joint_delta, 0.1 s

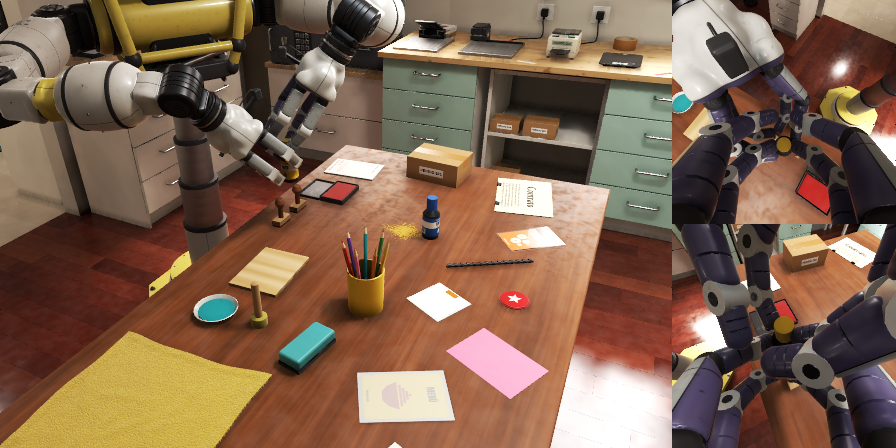R joints 83 28 -81 80 -64 66 -143, 775 13 147, -10 67 -73, 99 14 0, 35, tips 29 -29 235, 29 31 235, -29 11 229, -29 -12 229. L joints 91 22 -80 69 -60 86 -158, 765 24 226, -25 -52 -81, -90 44 -1, 17, tips 30 21 234, 29 -21 234, -29 -22 235, -29 23 235. Torso joints 547. Camera 1994 -514 739, -76 42 -50, 50 86 -3

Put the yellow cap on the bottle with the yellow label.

R501500499501500499501485t500515495i503477492m500498499r500502499 L509449491415519582378501t500501500i500500500m500519493r500479492
